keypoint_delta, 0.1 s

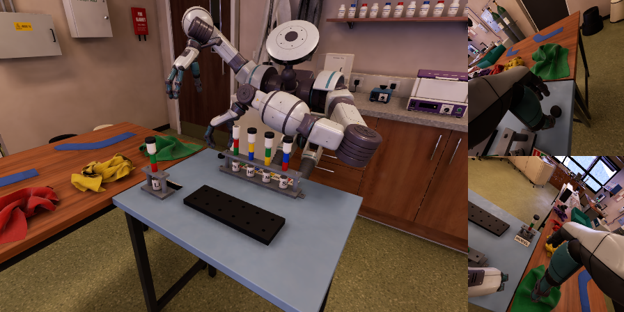R -188 223 1037, 0 100 0, -59 0 -81, 119, tips 21 -14 152, 30 130 154, 6 130 155. L -52 453 1039, 0 100 0, 100 0 -1, 52, tips 21 -21 153, 34 -94 155, 9 -94 154. Camera 1374, 0 45 90, 100 -1 0

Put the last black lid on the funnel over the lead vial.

R500499500 L499525502495500499504500500t500500500m500500500
